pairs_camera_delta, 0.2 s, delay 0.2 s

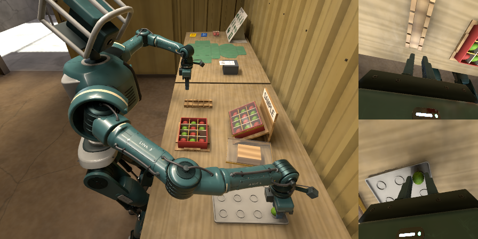R 346 316 720, 20 78 60, -10 62 -78, 32. L 47 -195 1216, 3 79 62, -9 62 -78, 20. Base. Camera 746, -4 -78 -62

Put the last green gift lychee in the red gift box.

R: position x=-2 y=-19 z=-14 grip=-2 | L: position x=+0 y=+0 z=+0 | base forward=+0 left=+0 turn_left=+0.0
